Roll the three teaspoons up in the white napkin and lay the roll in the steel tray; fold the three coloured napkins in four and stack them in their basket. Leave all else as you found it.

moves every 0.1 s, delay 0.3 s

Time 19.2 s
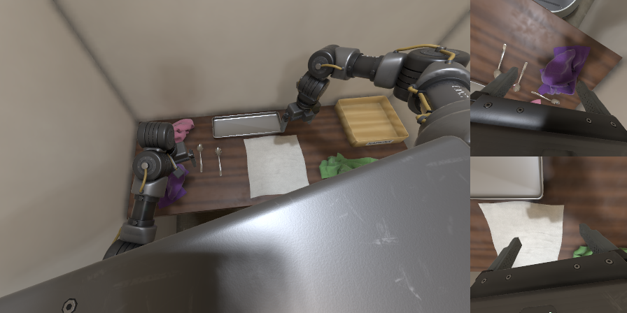C562 R565678376500600500594500534110e606583340 L452671325500600500406500466110e442641252

hold
R498500500
R491502499501498502500
R480504498502494504500
R467507496504490507500e495515497
R453509495506488509500e492523494
R441508493507486512500e491528491
R430506491509484515500e489532489
R426502488511485517500e489536485
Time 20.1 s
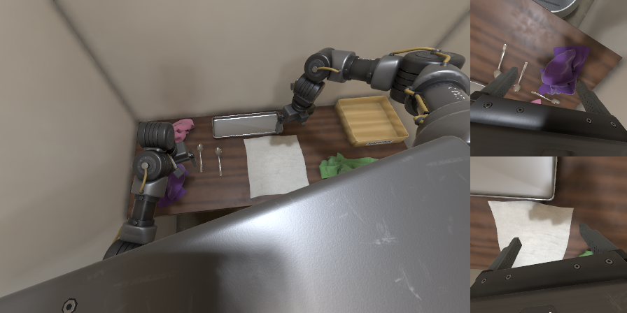C562 R555680375493600504590505543110e604588339 L452671325500600500406500466110e441641252

R424496487514486518500e490540479
R425488487515489518500e489543474
R431482488516492518500e490545468
R443476492517497517500e492545462
R457472496517502516500e493544456
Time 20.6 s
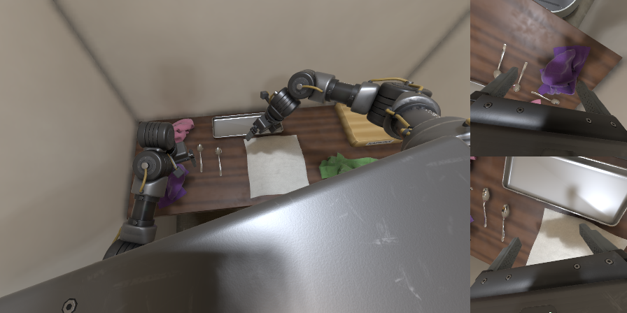C562 R519681370464592517573516566110e598607331 L452671324500600500406500466110e442641252

R476471501516506513500e495542452
R494474505514510509500e495539447
R513479508512514506500e496535444
R529484509510516502500e498529442
R542491507507517499500e499524444
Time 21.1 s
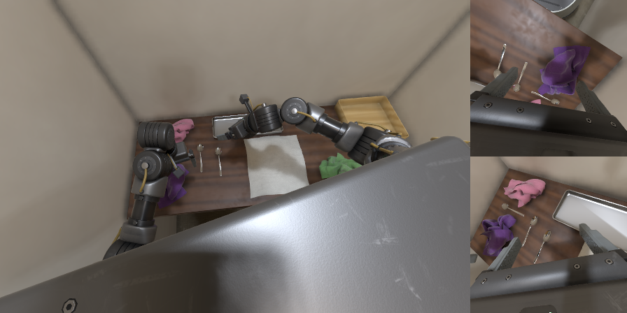C562 R496668367443572540569515571110e594628310 L453671325500600500406500466110e442641252

R549496503504517497500e499519446
R553501499502517495500e499515449
R552503496501515494500e499510455
R548505494499513494500e499507462
R540504494499510495500e499504470
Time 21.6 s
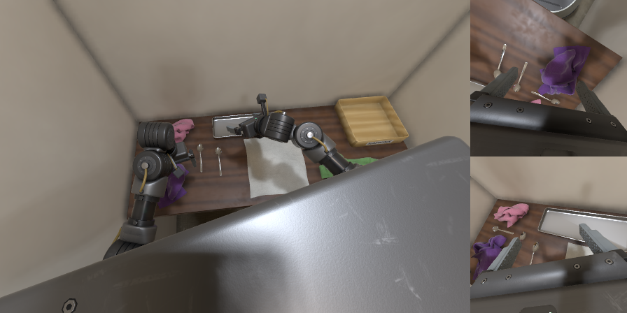C562 R514663370458566562586507551110e593640283 L452671325500600500406500466110e442641252

R529503495499507497500e500503479
R517502496499504498500e500502488
R507501499
hold
hold
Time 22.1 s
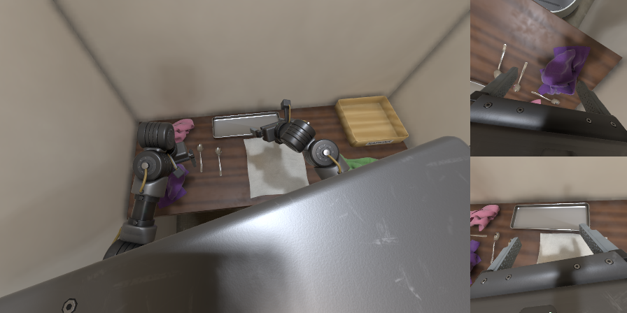C562 R534665368475569567594501535110e593642269 L452671325500600500406500466110e442641252

hold
hold
B497500501
B488500503
B475500507
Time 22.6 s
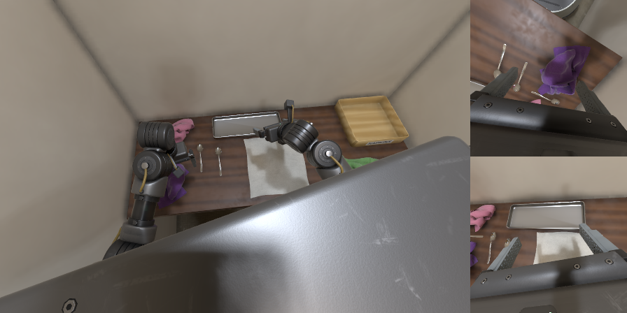C562 R535665367476570567594500534110e593642269 L452671325500600500406500466110e442641252

R501498496 B463500511
B451499514
B443499517
B437499517
B434499517
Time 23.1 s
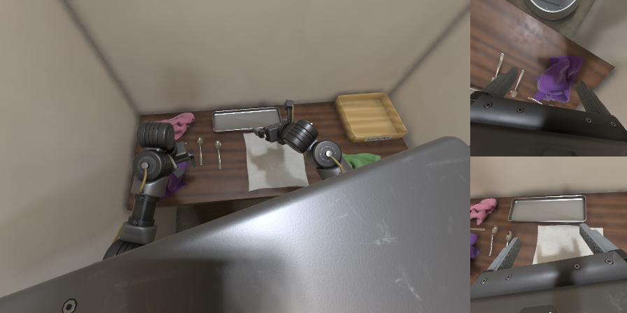C563 R535665367476570567594500534110e593642268 L453671324500600500406500466110e442641251

B434499518
B437499518
B442499516
B450499514
B461499510
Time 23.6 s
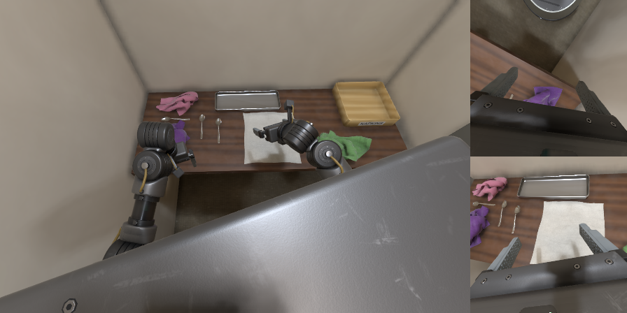C562 R535665367475570567594500534110e593642269 L452671325500600500406500466110e441641252

B473500507
B487500502
B497500498
B501500492
B501500484
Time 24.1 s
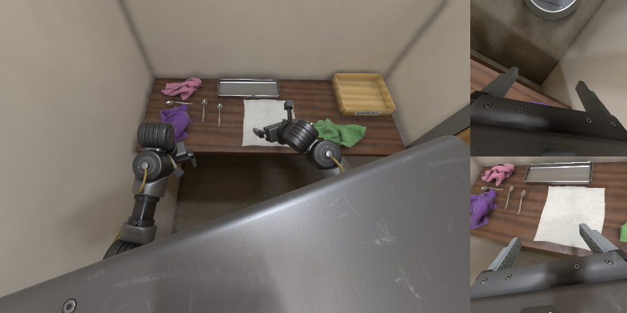C562 R535664368475570568594500534110e592642270 L452671325500600500406500466110e441641253

B500500476
R502499498 B500500467
L502499499 B499500460
R501500500 B500500452
B500500447
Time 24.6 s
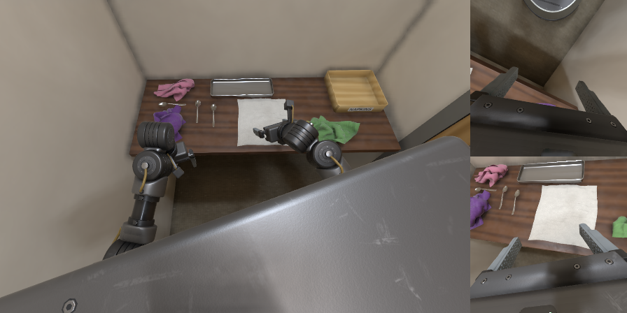C562 R535665367476570567594500534110e593642269 L453671325500600500406500466110e442641252

R501500500500501500500 B500500441
B500500436
B500500429
B500500424
L501500500 B500500421
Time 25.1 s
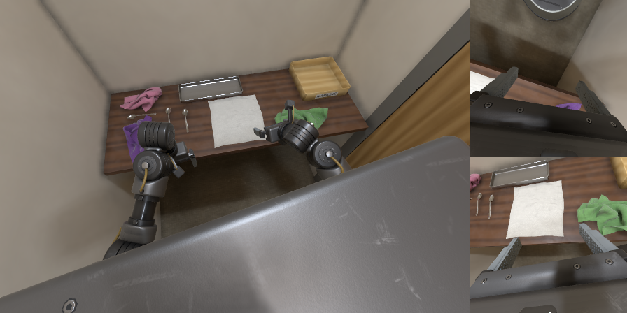C563 R536665367476570567594500533110e593642268 L453671325500600500406500466110e442641252

B500500418
B500500415
B500500413
B500500412
B500500412
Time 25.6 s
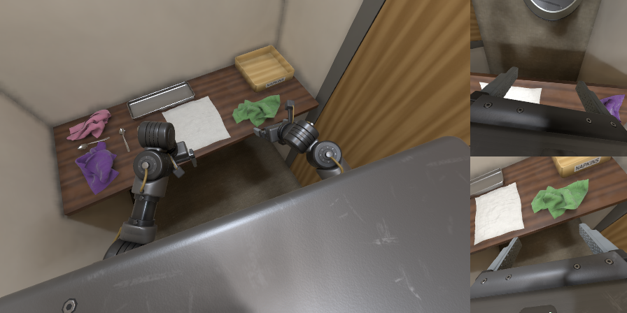C563 R536665367476570567594500533110e593642268 L453671325500600500406500466110e442641252

B500500413
B500500413
B500500415
B500500419
B500500421
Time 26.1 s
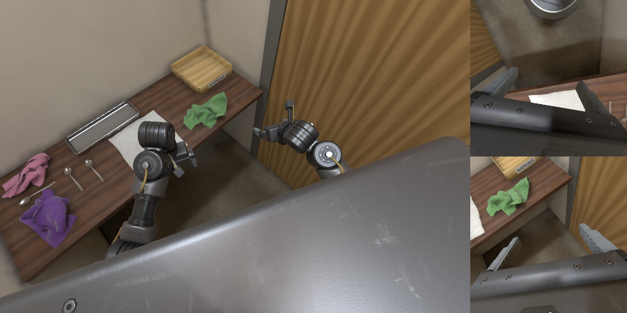C562 R536665367476570567594500533110e593642268 L453671325500600500406500466110e442641252

B500500425
B500500430
B500500436
B500500441
B500500447
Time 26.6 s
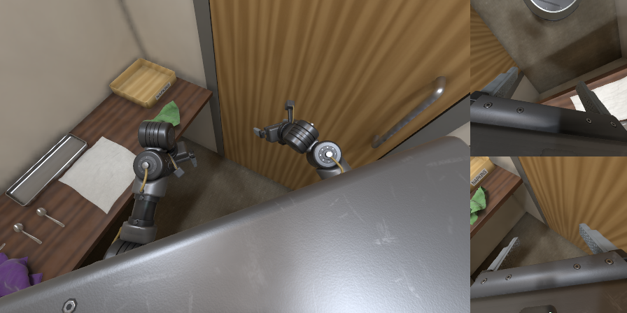C562 R536665367476570567594500533110e593642268 L453671325500600500406500466110e442641252

L499500500 B500500454
R499500500 B500500462
B500500470
B500500477
R499499500 L499500499 B500500485
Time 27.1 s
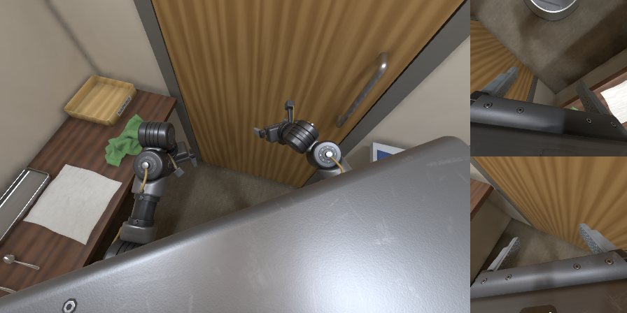C562 R536665367476570568594500533110e593642268 L453671325500600500406500466110e441641252

L499500499 B500500493
R499500500
R499500500
hold
hold
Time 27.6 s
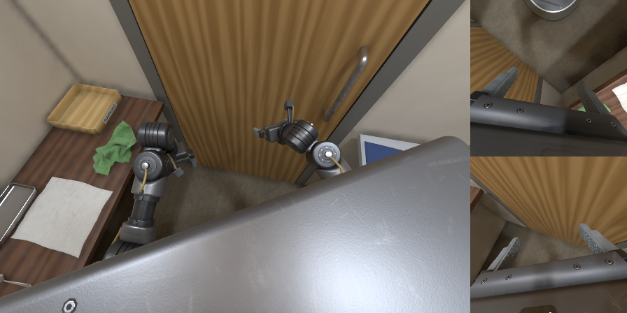C562 R535665367476570568594500533110e592642268 L452671324500600500406500466110e441641252

hold
B501500501
B504500507
B509500516
B514500527
R498501502 L498501501 B520501537
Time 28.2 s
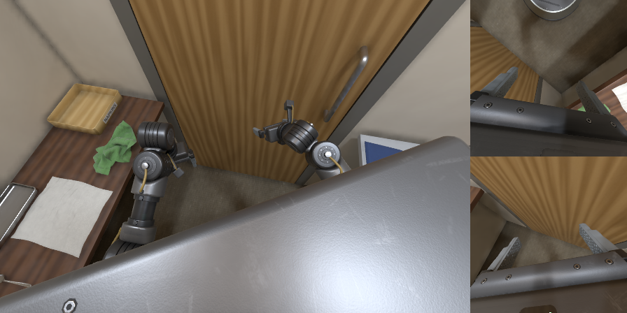C562 R535665367476570568594500533110e592642269 L452671325500600500406500466110e441641252

B525501546
R497500501 B530501554
L498501501 B534502560
B538502569
B540503574
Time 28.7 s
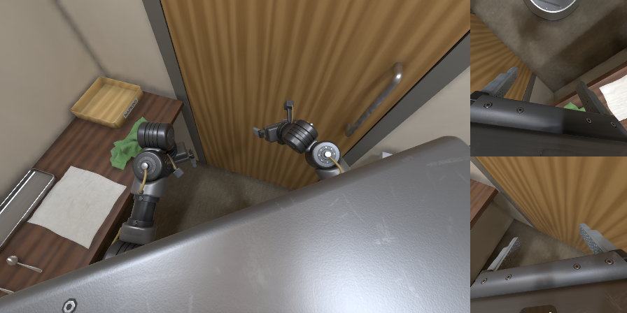C562 R535665367476570568594500533110e592642269 L452671324500600500406500466110e441641252

B543503578
B545504582
L498500500 B546504581
R499500500 B547504584
B547504583
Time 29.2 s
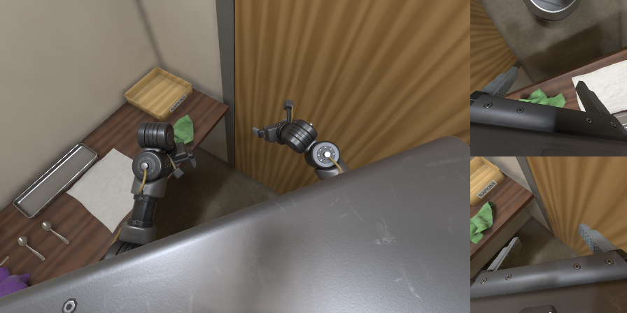C563 R535665367476570567594500533110e592642268 L452671324500600500406500466110e441641251

B545504581
B545504581
B542503575
B539503570
B536503564
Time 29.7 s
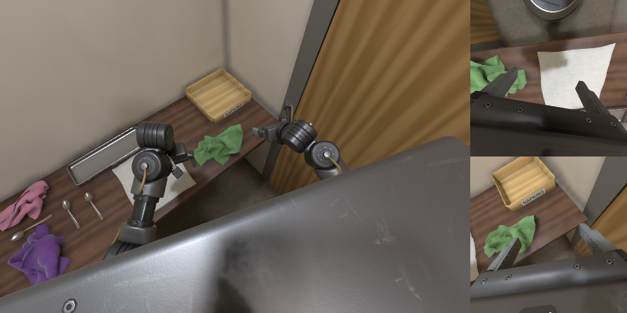C563 R535665367476570567594500533110e594642264 L452671324500600500406500466110e443641251

B533502559
B528502549
R501499499 L501500500 B523502541
B518501533
B513501523
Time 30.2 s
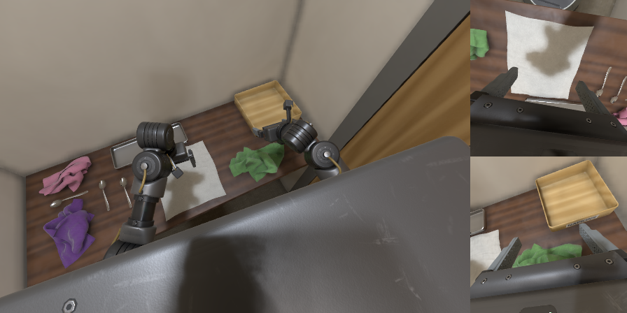C563 R535665367476570567594500533110e592642268 L452671324500600500406500466110e442641251

B507501514
R502499498 L502499499
hold
L501499499
hold
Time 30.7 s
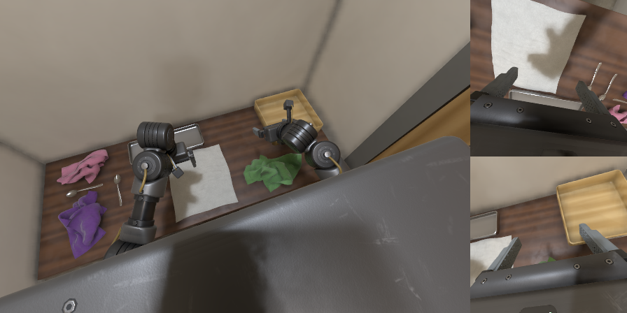C563 R535665367476570567594500533110e592642268 L453671324500600500406500466110e442641251

hold
hold
hold
hold
L493504499500500500460 B500500500
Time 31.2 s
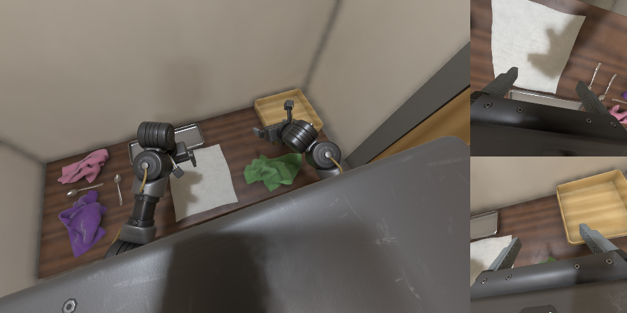C563 R535665367476570567594500533110e593642268 L453671324500600500406500466110e442641251

L483510499500500500460
L471518498500500500460
L465522497
L461523497500500500460
L461523497500500500460
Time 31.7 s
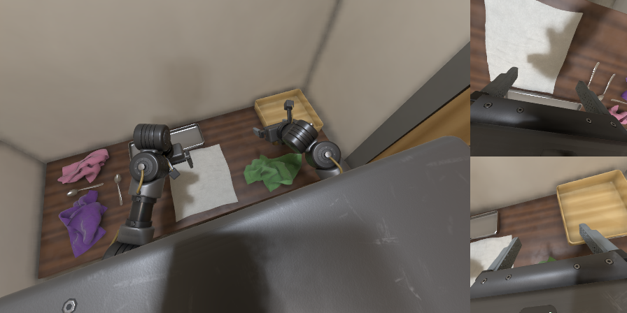C562 R535665367476570568594500533110e592642268 L446675324500600500406500466096e440642250

L461524497500500500463
L461524497
L461524497
L460523497501499501500
L460524497
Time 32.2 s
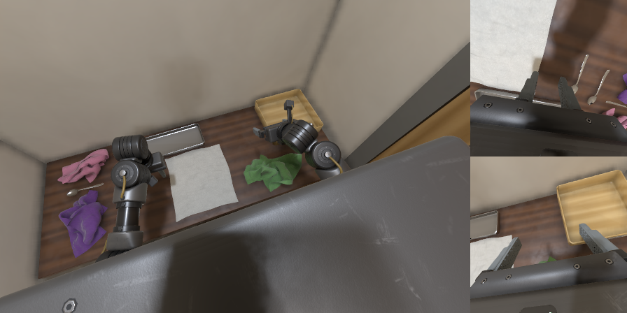C562 R535665367476570568594500533110e592642268 L426687323501600499406501466030e436643246

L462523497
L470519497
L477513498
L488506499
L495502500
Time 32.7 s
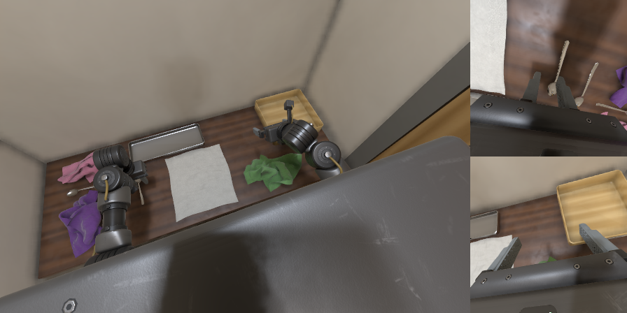C562 R535665367476570568594500533110e592642268 L408699321500600500406500466030e431642247

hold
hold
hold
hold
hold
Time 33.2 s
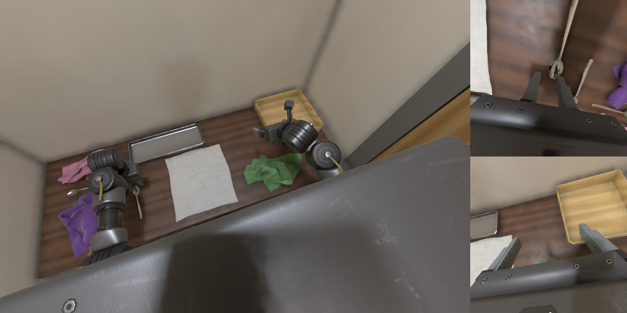C562 R535665367476570568594500533110e592642268 L404701321500600500406500466030e430642247

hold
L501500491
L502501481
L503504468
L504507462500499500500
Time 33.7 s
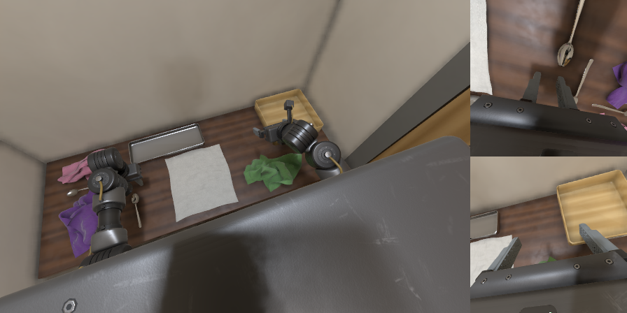C563 R535665367476570567594500533110e592642268 L404701320500600500406500466030e430642246

L504511467
L503513478
L502510490499500500500
hold
hold
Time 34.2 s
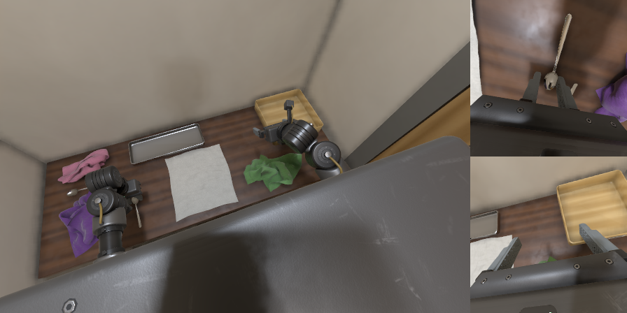C562 R535665367476570568594500533110e592642269 L406705305500600500406500465030e434646233

hold
hold
hold
L500502500
L500503500
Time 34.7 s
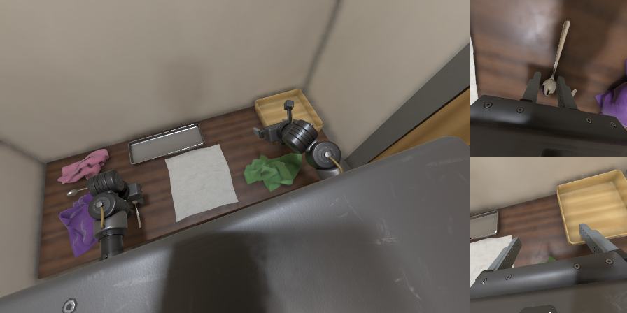C562 R535665367476570568594500533110e592642269 L406706304500600500406500465030e434646232

L500504500
L500503500
L500503500
L500503500
L500503499
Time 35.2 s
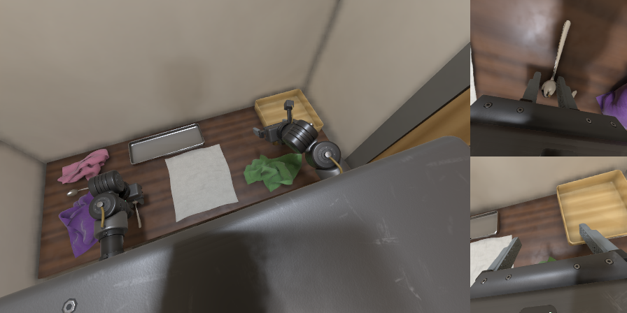C562 R535665367476570568594500533110e592642268 L406707304500600499406500465030e434646232

L500503499
L500503499
L500503500
L500503500
L500503500501500500500
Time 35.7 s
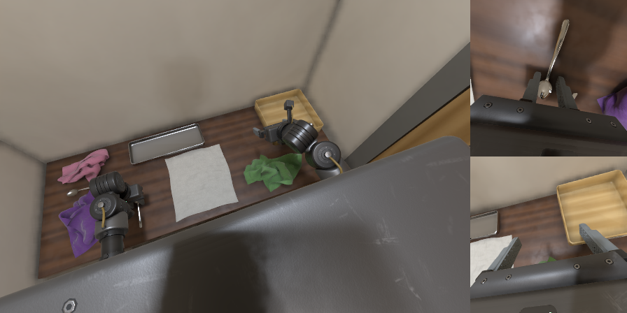C562 R535665367476570568594500533110e592642268 L406709304500600499406500465030e434646232

L500503500
L500500500500500500500
hold
hold
hold
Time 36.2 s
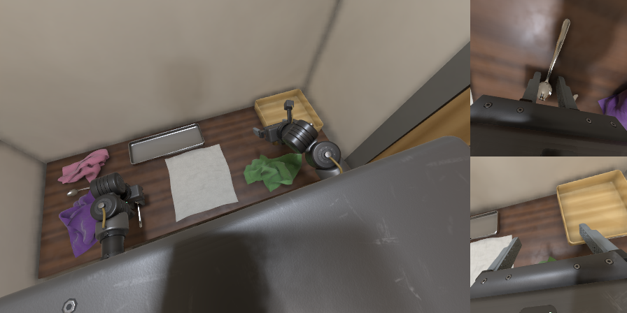C562 R535665367476570568594500533110e592642269 L406710304500600500406500465030e434646232

hold
hold
L500499500500500500496
L500499501
L500499501500500500496
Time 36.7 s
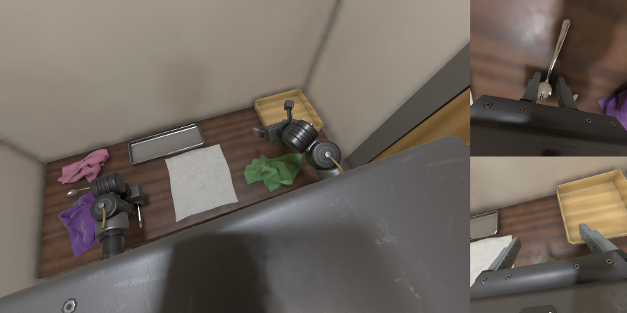C562 R535665367476570568594500533110e592642269 L406710304500600500406500465030e434646232

hold
L500500500500500500496
hold
L500500500500500500496
hold
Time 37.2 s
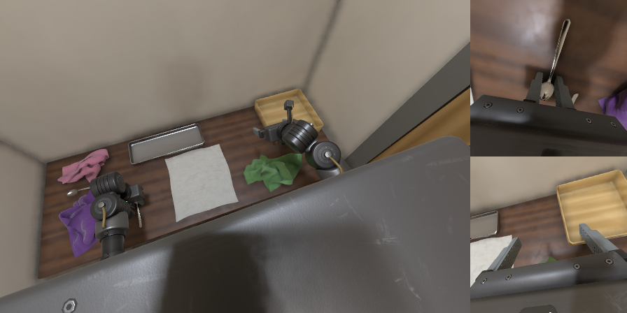C562 R535665367476570568594500533110e592642268 L406709304500600500406500465019e434646232

L500500500500500500496
hold
L500500500500500500497
hold
L501500499500499500495
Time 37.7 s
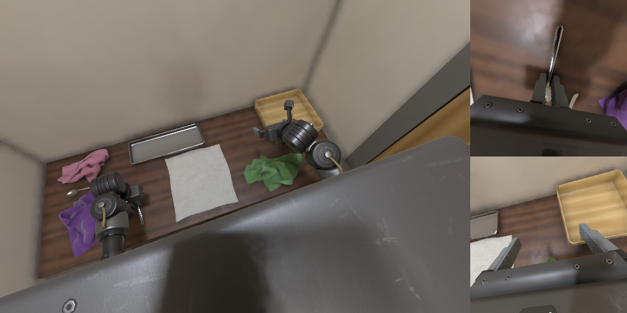C562 R535665367476570568594500533110e592642268 L406709304500600500406500465011e434646232

L502500494500497500500
L503500491500496500500
L503500493
hold
hold
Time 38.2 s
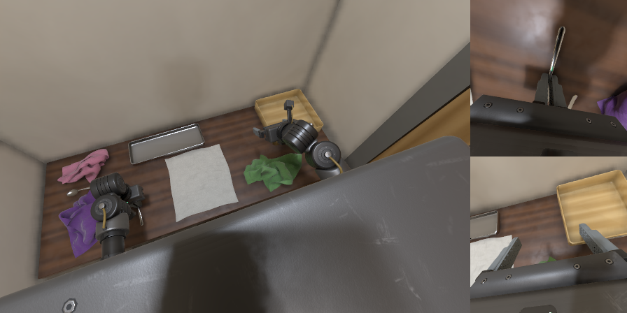C562 R535665367476570568594500533110e592642268 L407709302500600500408500462005e435646230

hold
hold
hold
hold
L500491500
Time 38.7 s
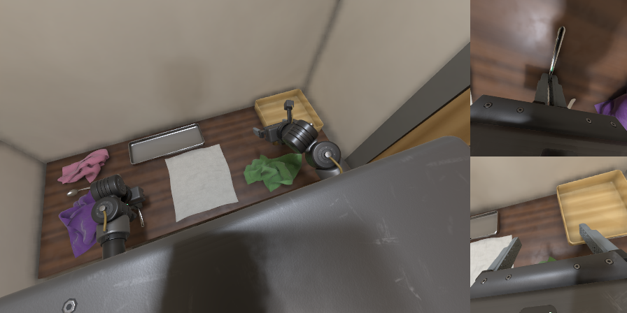C562 R535665367476570568594500533110e592642268 L407709302500600500408500461005e435646230

L501481500500499500500
L503474500500497500500
L506474500500494500500
L509480501500489500500
L513488502500485500500
L516493504500483500500
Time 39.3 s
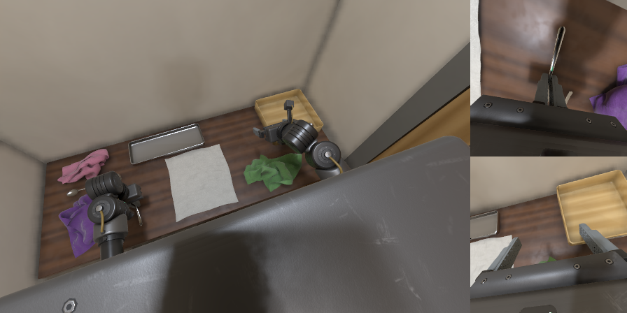C562 R535665367476570568594500533110e592642268 L408700302500600500410500457005e435646229

L519494504499483500500
L521494505500483500500
L524495506500483499500
L527496506500483499500
L529496507500483500500
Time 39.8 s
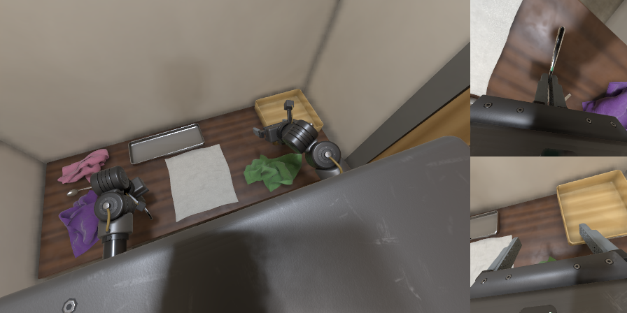C562 R535665367476570568594500533110e592642268 L417696304499600500426499433005e434646228

L529497507500483500500
L529497507500483500500
L529498507500483500500
L529498506500483500500
L529499506500483499500
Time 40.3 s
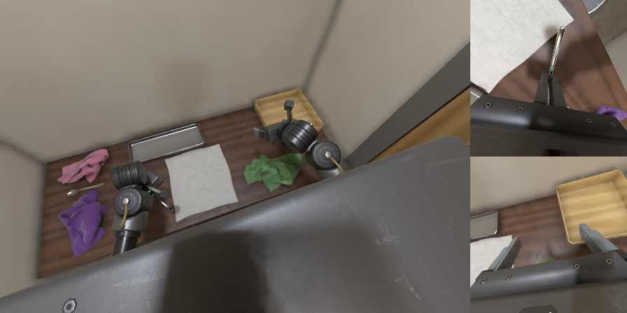C562 R535665367476570568594500533110e592642268 L431694307500600500449500414005e434646230

L529499506501483499500
L527499506500483500500
L526499505500483500500
L526501505500483500500
L528502505500483499500
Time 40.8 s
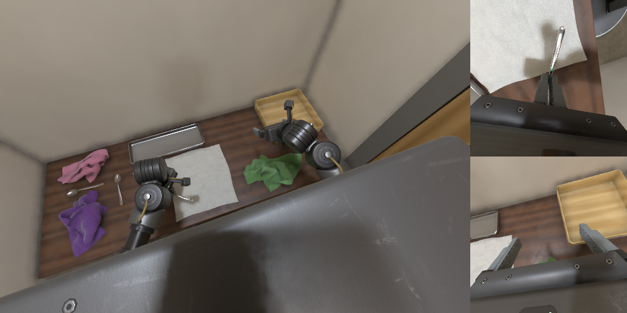C562 R535665367476570568594500533110e592642268 L446693310500600500478500402005e435645235

L528504505500484500500
L528505505500483500500
L526507505500483500500
L523509504501484500500
L519513503501485500500
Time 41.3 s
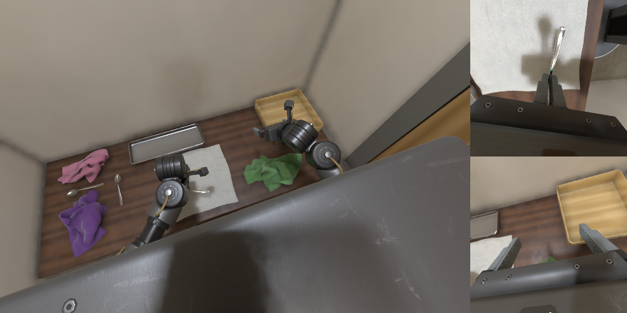C562 R535665367476570568594500533110e592642268 L460695313500600500508500400005e439644241

L513517502500486500500
L507520501500491499500
L503520500
L501514499
L500505500
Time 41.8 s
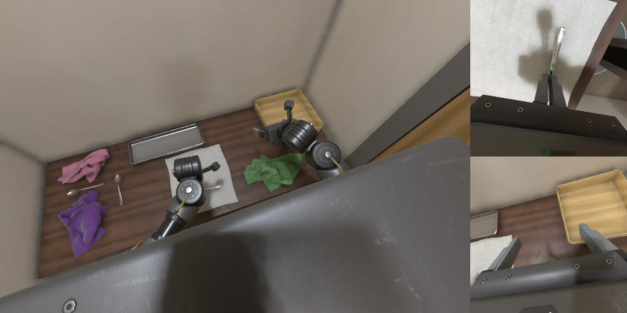C562 R535665367476570568594500533110e592642268 L469702314500600500532500405005e448643243

hold
hold
hold
L500501500
L499502500
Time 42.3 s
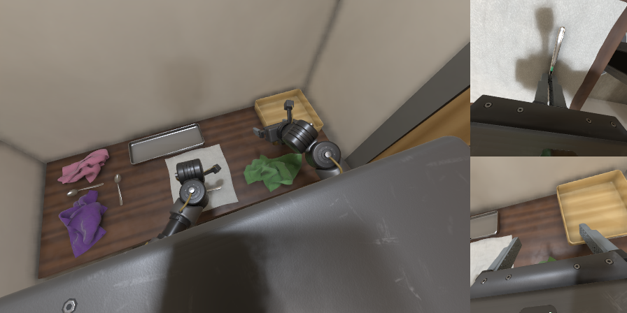C562 R535665367476570568594500533110e592642268 L469706314500600500532500405005e450643242

L499504500500500501500
L498505500
L499505500e499501498
L499504500
hold
hold
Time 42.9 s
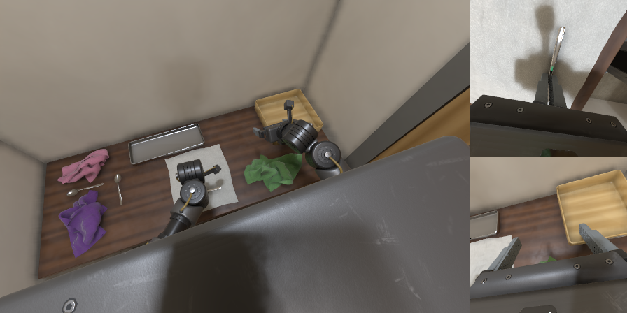C562 R535665367476570568594500533110e592642268 L468708314499600500532500405005e450643242

hold
L500500500500500500519
hold
hold
hold
hold
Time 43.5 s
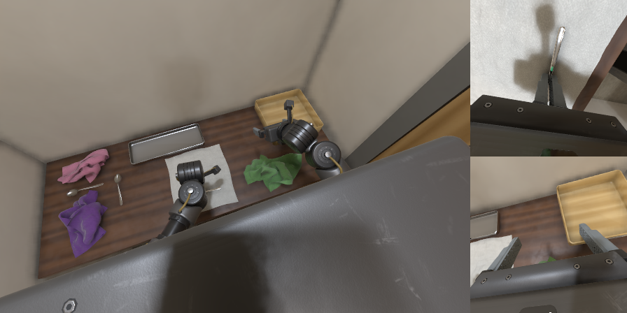C562 R535665367476570568594500533110e592642268 L468708314500600500532500405008e450643242

hold
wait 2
L500491499
L500481499
L498476499500504499500
L495478499499509499500
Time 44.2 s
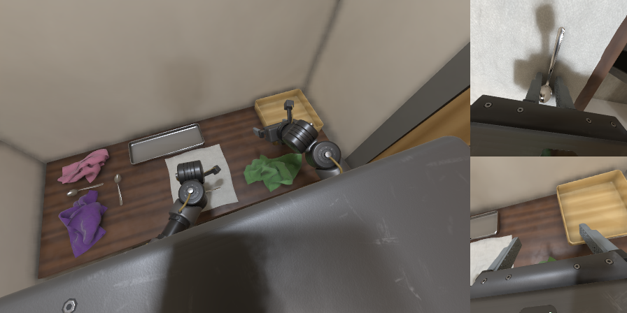C562 R535665367476570568594500533110e592642268 L468708314500600500532500405024e450644242

L488483500499514500500
L483488502500516500500
L476492502500517500500
L471493501500517500500
L465493502500517500500
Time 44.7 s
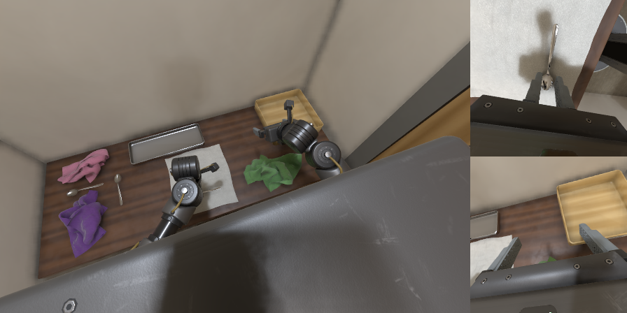C562 R535665367476570568594500533110e592642269 L465698314500600500518500402024e443644242

L462494502500517500500
L460495503500517500500
L458497503500517500500
L458497503500516500500
L460498503500516500500
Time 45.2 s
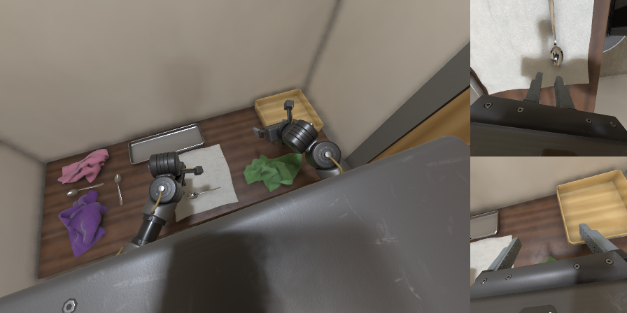C562 R535665367476570568594500533110e592642269 L449694315500600500488500401024e438645239

L461498503500517501500
L464499503500517501500
L465500502500517500500
L465501502500517500500
L464501501500517500500
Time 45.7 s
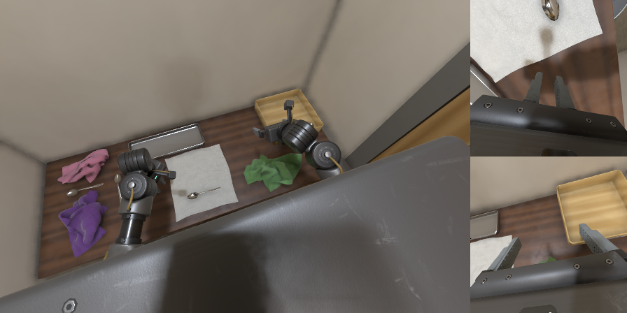C562 R535665367476570568594500533110e592642269 L428693317500600500459500409024e434644240

L464501501500517500500
L464502501500517500500
L464502501500517501500
L465503501500517501500
L465504502500517500500
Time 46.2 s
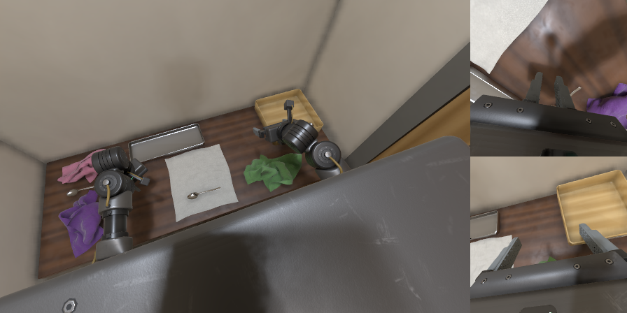C562 R535665367476570568594500533110e592642269 L409694318501600500434500425024e431643244

L467505503500517500500
L470505504501517500500
L473507504500517500500
L477508504500515500500
L483512504500510501500
